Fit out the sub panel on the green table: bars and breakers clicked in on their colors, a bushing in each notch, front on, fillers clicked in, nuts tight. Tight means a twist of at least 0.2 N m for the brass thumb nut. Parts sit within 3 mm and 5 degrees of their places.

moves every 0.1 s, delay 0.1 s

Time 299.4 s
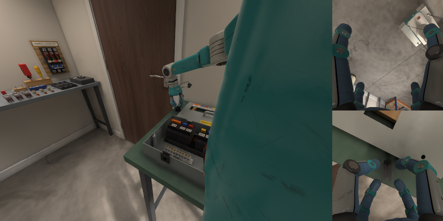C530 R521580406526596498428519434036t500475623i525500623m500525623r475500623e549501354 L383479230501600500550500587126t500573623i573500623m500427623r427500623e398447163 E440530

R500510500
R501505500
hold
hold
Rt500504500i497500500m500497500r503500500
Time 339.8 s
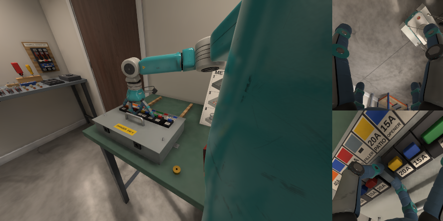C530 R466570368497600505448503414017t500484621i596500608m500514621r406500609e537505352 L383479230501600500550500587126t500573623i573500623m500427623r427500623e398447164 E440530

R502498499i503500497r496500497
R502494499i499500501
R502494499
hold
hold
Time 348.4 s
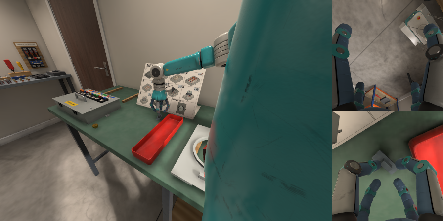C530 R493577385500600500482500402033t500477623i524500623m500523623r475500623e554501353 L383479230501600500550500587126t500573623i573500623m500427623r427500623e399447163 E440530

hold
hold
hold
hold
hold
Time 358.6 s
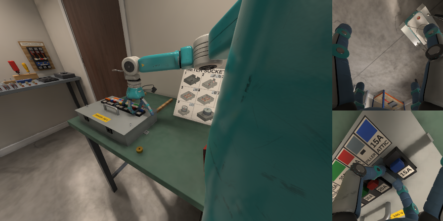C530 R465569370496600500449498414016t500488620i596500608m500518621r403500608e536503352 L383479230501600500550500587126t500573623i573500623m500427623r427500623e399446163 E440530

Rr500500499
Rr501500500
Rt500523485m500459463
R500495499t500489506m500483488r498500498 L502499498
Rt500485507m500511498r495500496
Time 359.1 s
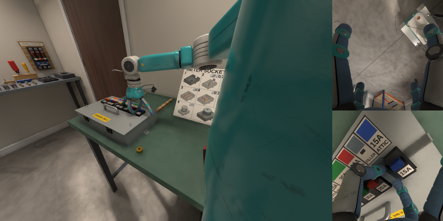C530 R464569370496600500449498414018t500485622i596500608m500516621r407500610e535503352 L383479230501600500550500587126t500573623i573500623m500427623r427500623e399446163 E440530

Rt500485506m500511497r496500497
Rt500492503m500512499r498500498
Rt500505498m500509503
Rt500514493m500501504
Rt500521487m500498503
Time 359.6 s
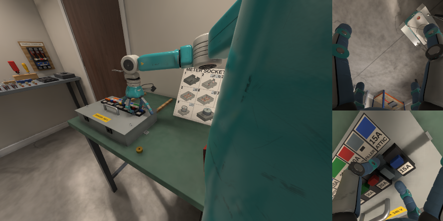C530 R464568371496600500449498414035t500479625i596500608m500527620r406500609e535503352 L383479230501600500550500587126t500573623i573500623m500427623r427500623e399446163 E440530

Rt500510494i501500499m500496502r497500498
Rt500503498
Rt500498503r497500498
Rt500495505
Rt500493505
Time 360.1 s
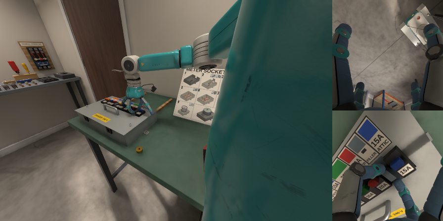C530 R464568371496600500449498414026t500484623i596500608m500523622r403500607e535503352 L383479230501600500550500587126t500573623i573500623m500427623r427500623e399447163 E440530

R501498499t500493504
R501490500t500499500
R501481500t500503497i502500498
R501472500m500500501r499500500
R501470499r499500499
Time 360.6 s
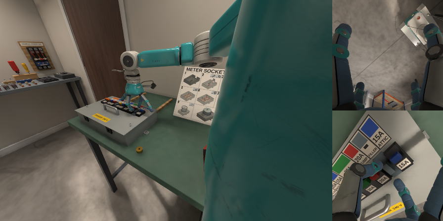C530 R464561370496600500450498414027t500483624i596500608m500523622r402500607e536500354 L383479230501600500550500587126t500573623i573500623m500427623r427500623e399446163 E440530

R501474500
R501482500
R501490500
hold
hold
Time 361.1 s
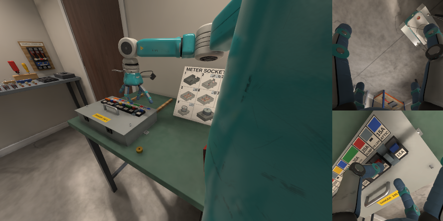C530 R464554370496600500449498414027t500483623i596500608m500523623r402500606e537496355 L383479230501600500550500587126t500573623i573500623m500427623r427500623e399446163 E440530

hold
R502499494500487500500t500492500i469500515m500502500r534500517
R503499488500474500500i465500515r538500517
R505499483501461501500i467500513
R507498479501452501500i479500504r521500504
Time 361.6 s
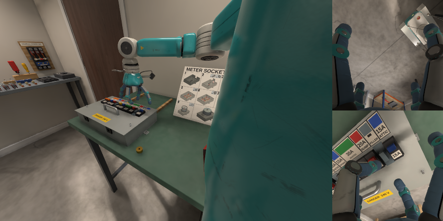C530 R465554366496600499482498402035t500476623i566500622m500525623r434500622e539496355 L383479230501600500550500587126t500573623i573500623m500427623r427500623e399446163 E440530

R507498476500448501500i485500501r515500501
R506498476500446501500i487500500r513500500
R506499477501446501500i488500500r512500500
R506499477501446501500i488500500r512500500
R507498476501446501500i488500500r512500500
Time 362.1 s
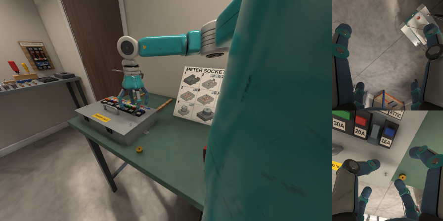C530 R468554354498600496572499431037t500475623i547500623m500525623r453500623e541493356 L383479230501600500550500587126t500573623i573500623m500427623r427500623e399446163 E440530

R507498476501446501500i488500500r512500500
R507499476501446501500i488500500r512500500
R506499476501447501500i488500500r512500500
R506499476501447501500i488500500r512500500
R506498477501446502500t500505498i494500498m500492497r506500498
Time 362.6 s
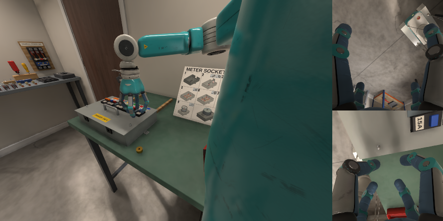C530 R471554341501600496597500523037t500475623i531500623m500525623r469500623e541492357 L383479230501600500550500587126t500573623i573500623m500427623r427500623e399446163 E440530

R506499477501446502500t500517493i479500491m500476489r521500491
R507500478502446501500t500501499i497500499m500497499r503500499
R506502479502446501500t500507497i484500495m500488495r516500495
R505505481501447502500t500489504i507500504m500514505r493500504
R505512481501455502500m500511504
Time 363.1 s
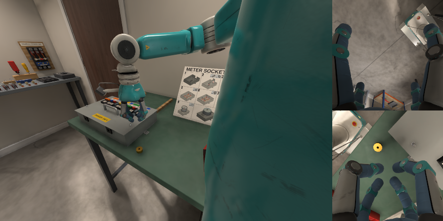C530 R474555330501600499533501594016t500483620i516500619m500513619r484500619e540491357 L383479230501600500550500587126t500573623i573500623m500427623r427500623e399446163 E440530

R505521482501465501500i509500504r491500504
R504535487501480500500
R502545494
R501541498
R501528499
